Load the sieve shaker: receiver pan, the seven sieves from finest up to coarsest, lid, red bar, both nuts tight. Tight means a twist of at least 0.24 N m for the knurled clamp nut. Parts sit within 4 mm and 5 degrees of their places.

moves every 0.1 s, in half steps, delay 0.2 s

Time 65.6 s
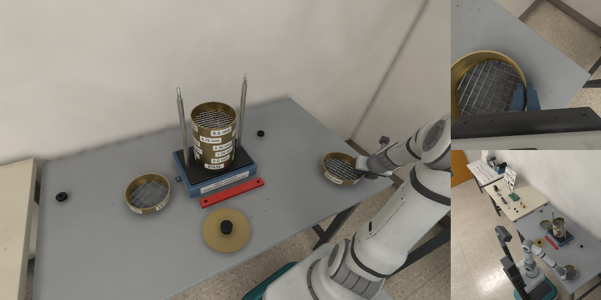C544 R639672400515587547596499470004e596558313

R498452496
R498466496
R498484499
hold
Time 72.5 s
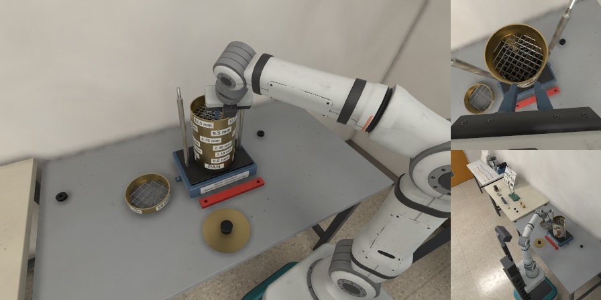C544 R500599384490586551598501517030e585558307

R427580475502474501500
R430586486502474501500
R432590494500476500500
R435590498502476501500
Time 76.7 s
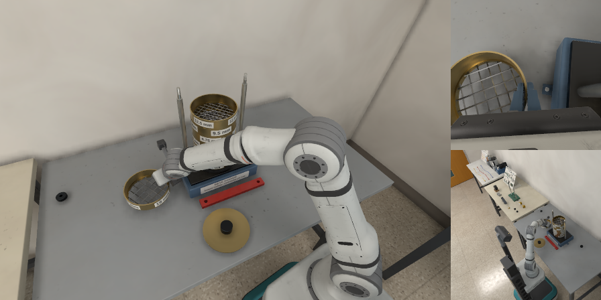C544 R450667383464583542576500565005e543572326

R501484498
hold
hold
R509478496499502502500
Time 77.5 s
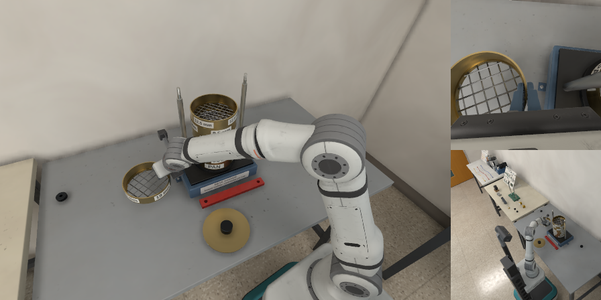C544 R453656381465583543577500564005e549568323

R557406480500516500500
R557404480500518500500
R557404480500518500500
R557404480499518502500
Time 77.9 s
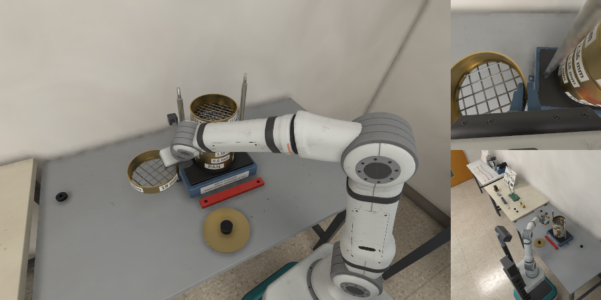C544 R465637377469583546583500555005e563562316

R559404481499520502500
R563404483500520500500
R563406485500520500500
R568410493500522500500
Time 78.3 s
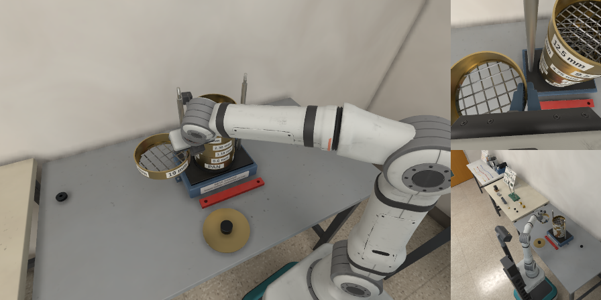C544 R479615373476583550591500542005e578559309

R576416499499522502500
R583426515499524502500
R589438530500526500500
R588456552500526500500
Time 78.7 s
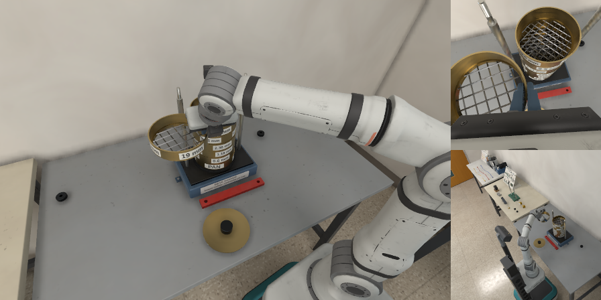C544 R492599372483583553595501530005e586558306

R585474569500526500500
R571490586500524500500
R550502598500522500500
R521512604502518501500
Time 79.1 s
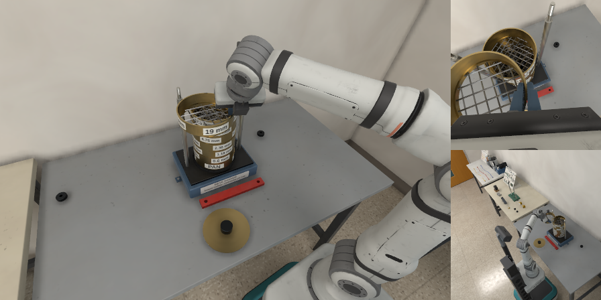C544 R510592383493583555599500512005e591558303

R500520601502512501500
R489528576502506501500
R486532549
R491528520502500501500
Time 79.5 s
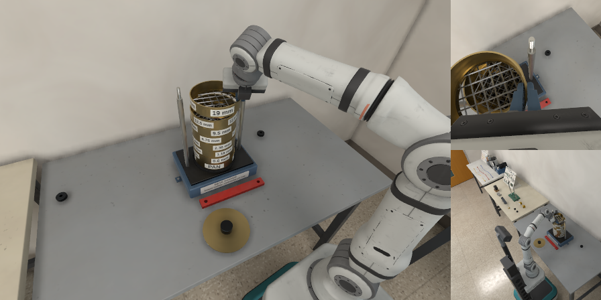C544 R514595404499584555600500501005e584558309

R496526507
R500520500
R500514500500500500525
hold
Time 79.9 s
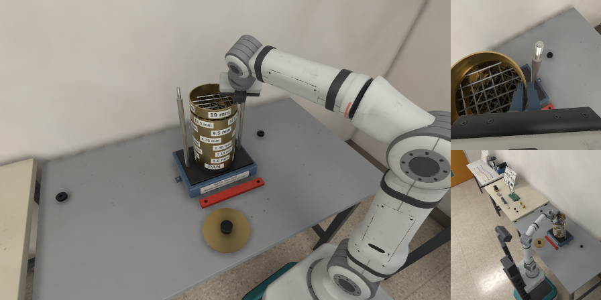C544 R512601408499583555600500501005e580559313

R500502500
R500502500
hold
hold
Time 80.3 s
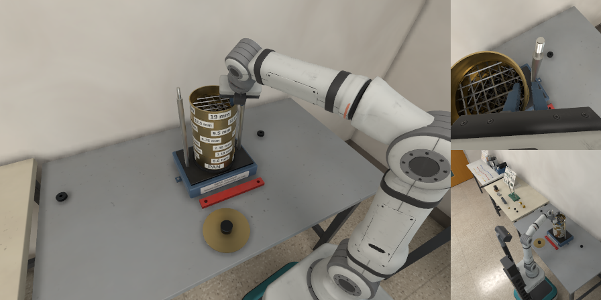C544 R512602408500583555600500501025e580559313

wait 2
R499480493
R501458482500500500536
R505440459500496500500
R507440435498490499500
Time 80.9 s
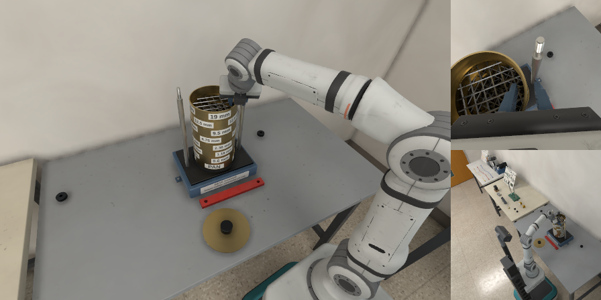C544 R512601407500583555600500501030e581559313

R507460410496482500500
R505492395496474500500
R501530393494468499500
R496560401492466498500
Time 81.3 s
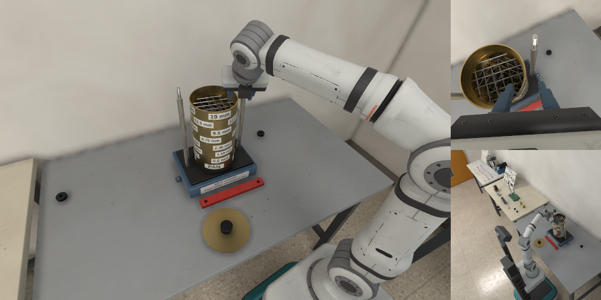C544 R513590395496584554600500508050e587558307

R493582415489466499500
R491594426492466498500
R491600431492468498500
R491602435492470498500
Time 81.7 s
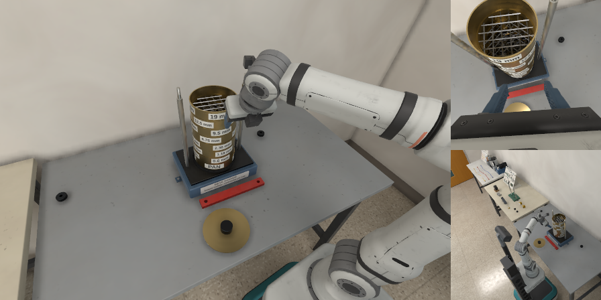C544 R513601375485586548595500531066e600559298

R490602437492470498500
R489602439493470496500
R490602441495472497500
R490602441495474497500
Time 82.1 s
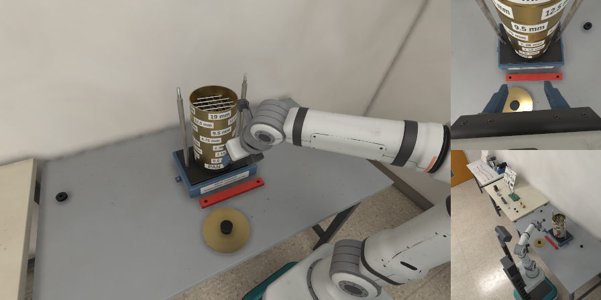C544 R511622361476589540586500551066e606559296

R491602442495476497500
R491602442495476497500
R491600447497482498500
R492590454497488498500
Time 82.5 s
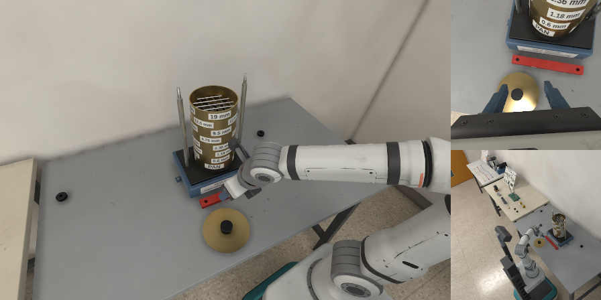C544 R508646347471591531573500568066e605559299

R494570467
R497546480
R499522490500498500500
hold
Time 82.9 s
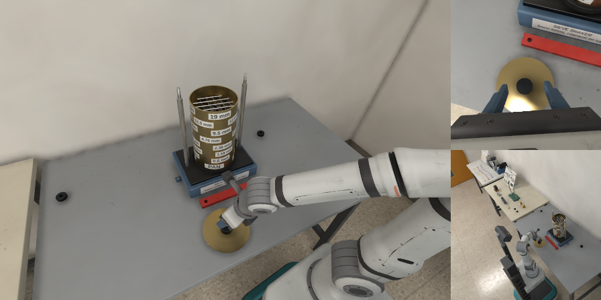C544 R507663339471591528568500573066e598558302

hold
hold
hold
R498514503
R497530505
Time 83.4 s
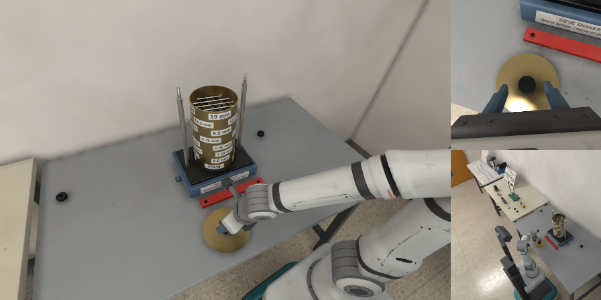C544 R507665338470591527567500574066e597558302

R494544506
R496544507
R496536507
R498524503
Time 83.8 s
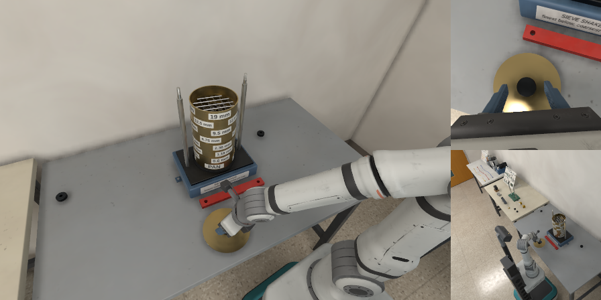C544 R506670339470591527567500574066e592558303

R500514500
hold
R500500500
R500498500500500500460
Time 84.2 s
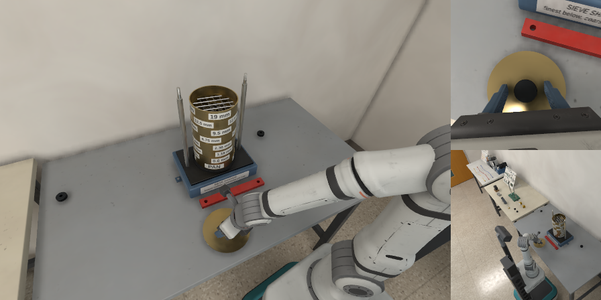C544 R505676340470591527567500574066e587558305

R500498500500500500460
R500500500500500500460
R500500500500500500460
R500500500500500500467
hold
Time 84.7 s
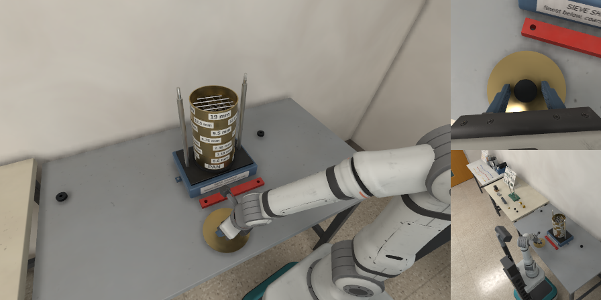C544 R505676340470591527567500574053e587558305

hold
hold
R500496500
R499476502
R499454502
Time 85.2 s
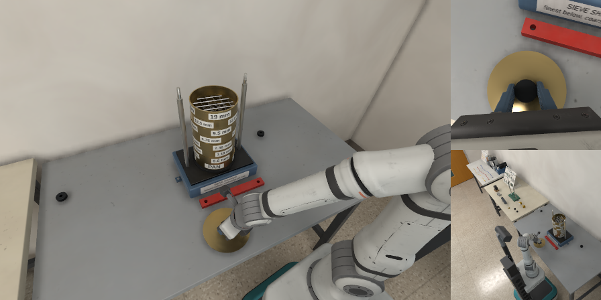C544 R505676340470591527567500574039e587558305

R500448500
R498456499
R498474499
hold
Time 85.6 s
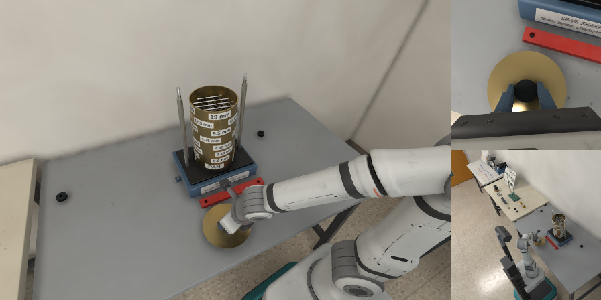C544 R505668340470591527567500574039e592558303

hold
hold
R502476504
R502448508500502500500
R500418516499506502500
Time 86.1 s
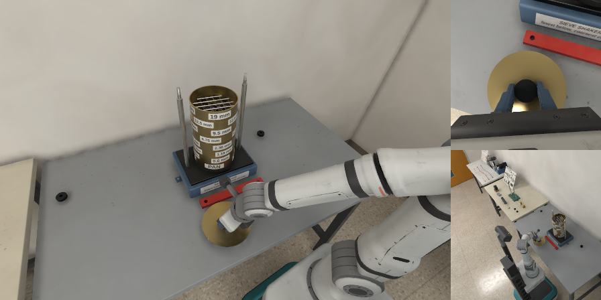C544 R505666340470591527567500574039e594558303

R497402521500508500500
R497392526500508500500
R496390528500508500500
R497388530502510501500
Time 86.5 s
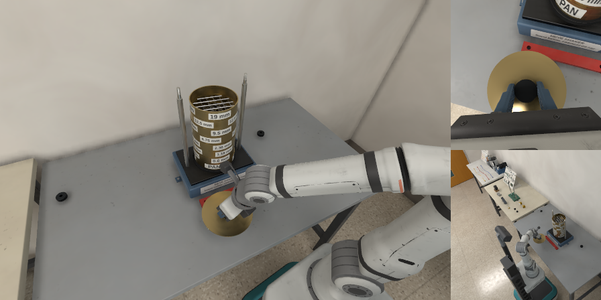C544 R505651343471592528570500572039e602559300

R498388529502510501500
R499388527500510500500
R498390529500510500500
R496392532500512500500
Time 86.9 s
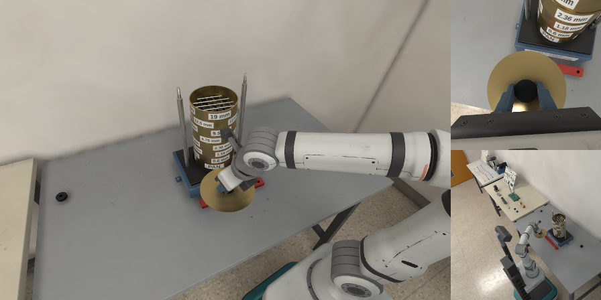C544 R505628349473591530574500567039e606559298

R497392537502512501500
R494396547502512501500
R491404557500512500500
R486416573500512500500
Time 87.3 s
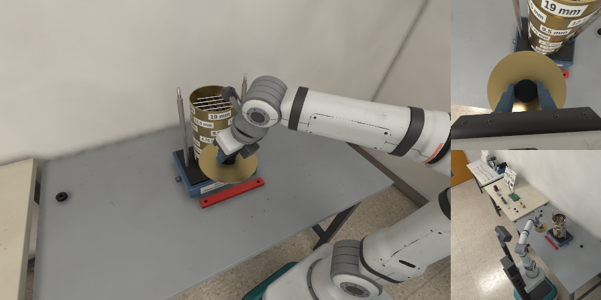C544 R504602356475591532580501560039e601559299

R484432585501514498500
R483454599503514499500
R480474608502512501500
R481492611502510501500
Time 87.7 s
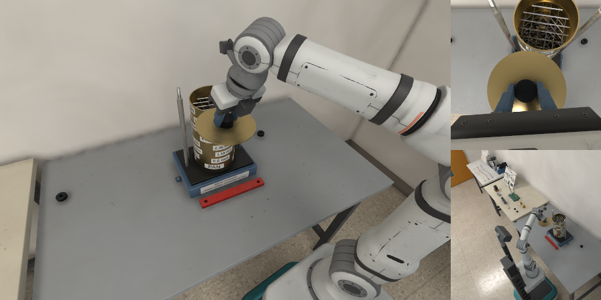C544 R502586372479592534585500552039e587558306

R478504612502510501500
R476514604502508501500
R476520592
R479522566502502501500
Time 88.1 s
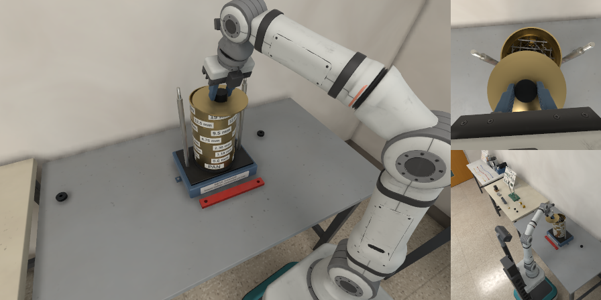C544 R497585395481592535589500546039e574560319

R485516542
R493508517
R498502503
hold
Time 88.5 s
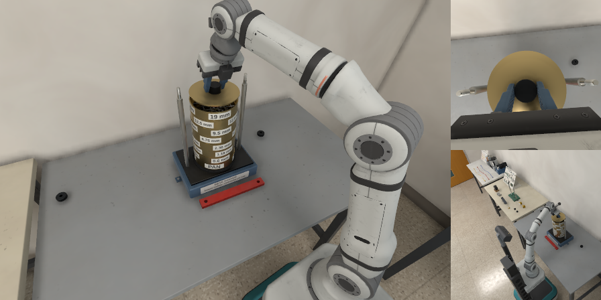C544 R494589407482591536590500545039e568563325

hold
R500510500
R501522498
R503524499
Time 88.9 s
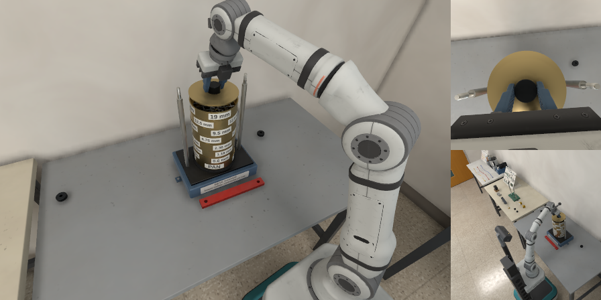C544 R493589407482591536590500545039e568563325

R503518499
R500512500
R500510500498500499521
hold
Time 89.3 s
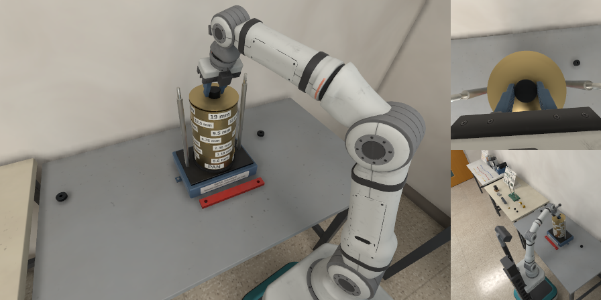C544 R493594407481591536589500545039e569562324

R500504500500500500500
hold
hold
hold
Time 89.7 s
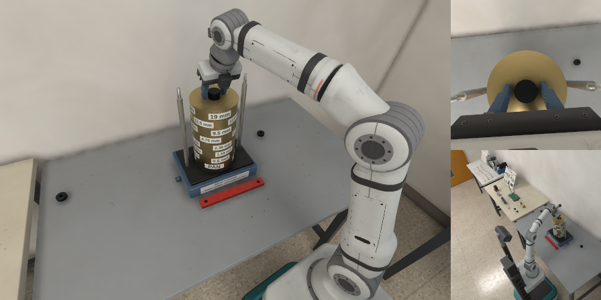C544 R493595407482592536589500545059e569562324

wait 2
R502478497
R507458488500498500486
R526448471502490501500
R548454456502480501500
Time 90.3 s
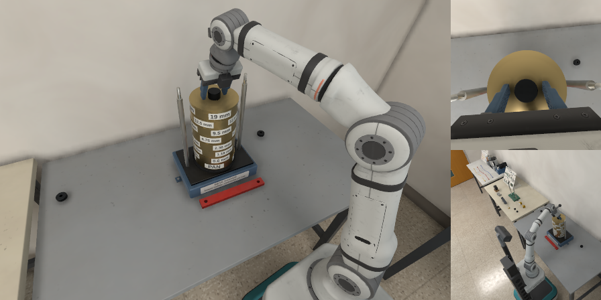C544 R494592407482592536589500545060e569562324

R563476446502470504500
R564502449502464504500
R558520455502460501500
R551528462502460501500
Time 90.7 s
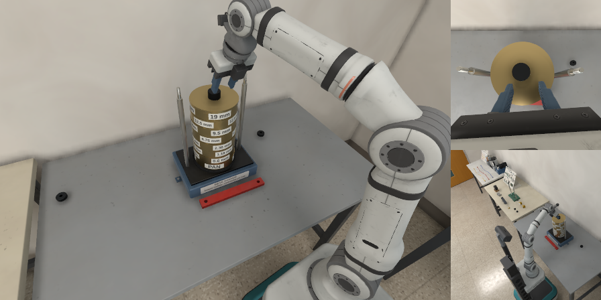C544 R504586398475591534581500559046e582559313

R542536466502460504500
R536540470502460504500
R529544473501460503500
R524552477501460503500
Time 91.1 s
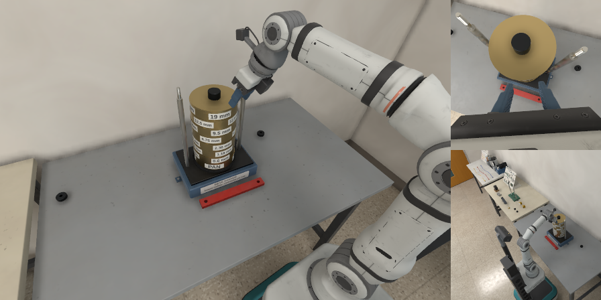C544 R513592390464589527561500580046e592558302

R521558480502460504500
R515564481502462504500
R512568484501460503500
R509574484501460503500
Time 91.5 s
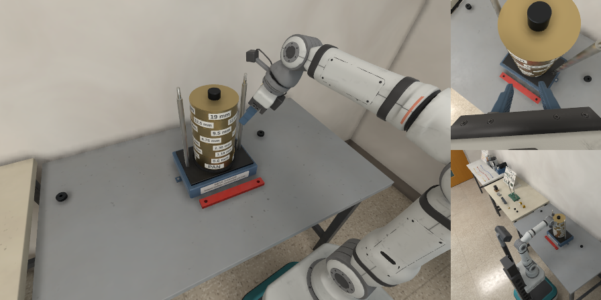C544 R518602386456588518539500592046e594558298

R508580486501460503500
R505582487501460503500
R504582489500460504500
R505584487500460504500
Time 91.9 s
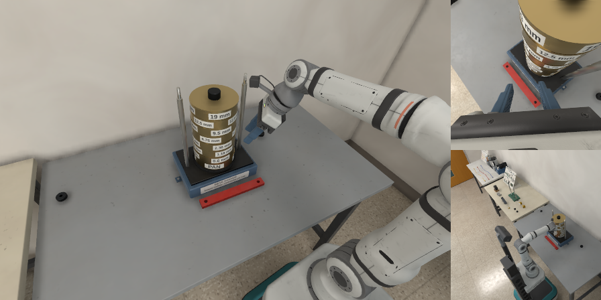C544 R520617382451587505511500599046e593558299

R506586485500460504500
R507590483498460503500
R508598486498462503500
R507606488499468502500
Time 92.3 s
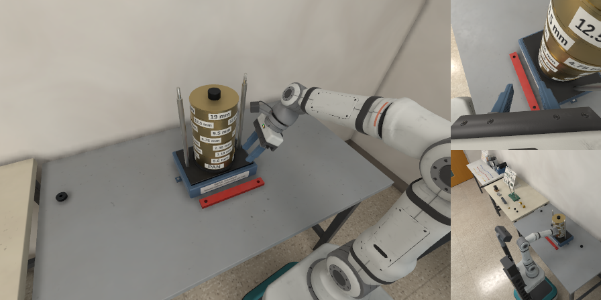C544 R521635379448585491482500598046e589558306

R502606492501478503500
R499598497500488500500
R497576501500496500500
R497550501
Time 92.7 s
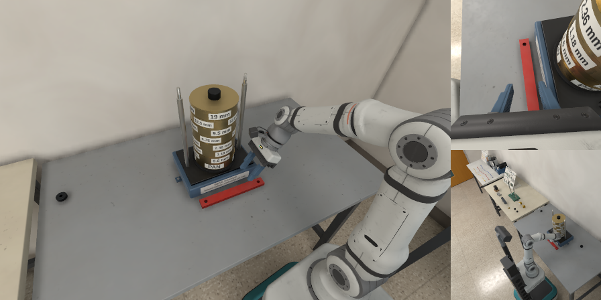C544 R522656377450584478460500592046e584559318

R497522501
hold
hold
hold
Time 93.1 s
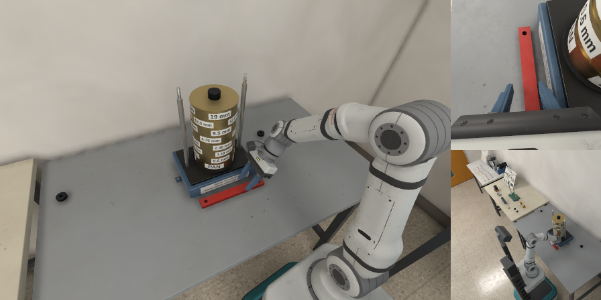C544 R521668377450584477458500591046e580561326

hold
R486510497500498500500
R475522495
R474534497500498500500
R487540499500498500500
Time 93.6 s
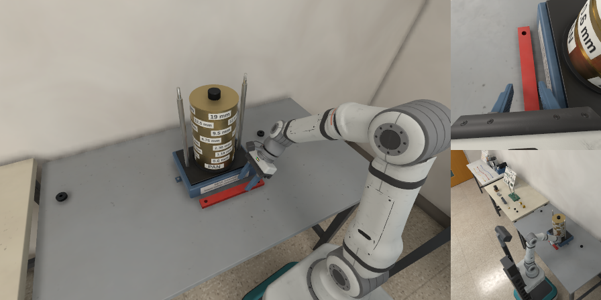C544 R520668377451584477458500591046e580561326

R496538500
R498528499
R501514498
hold
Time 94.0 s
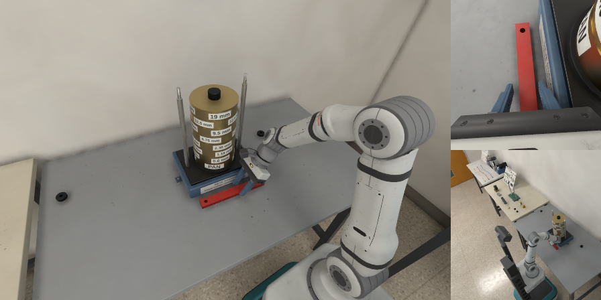C544 R516676377451584476457500590046e576563332

hold
R500498500500500500464
hold
R500500500
